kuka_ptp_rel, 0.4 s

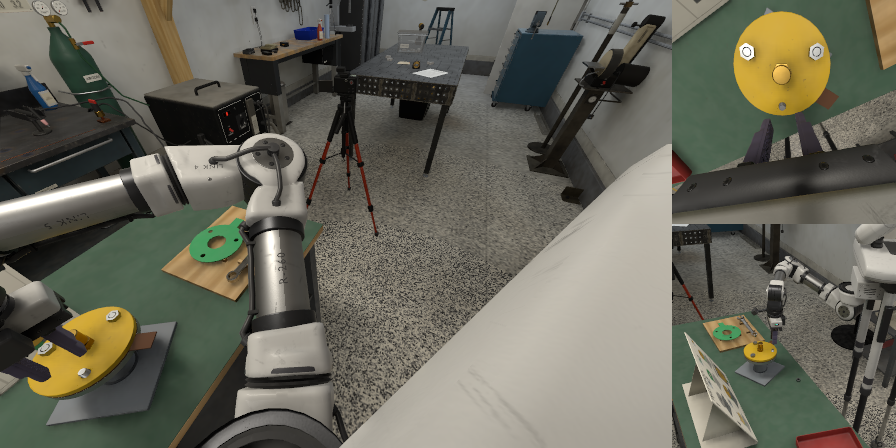R joints 33 109 -77 120 -68 91 74, 582 201 179, 0 0 -100, 26 -97 0, 32. Torso joints 678. Base. Camera 237 -49 575, 59 -43 -68, -59 -81 0

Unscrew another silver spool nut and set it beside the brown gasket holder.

PTP_REL {A1 2.48, A2 0.74, A3 -2.54, A4 -6.49, A5 -0.50, A6 -0.15, A7 31.91}
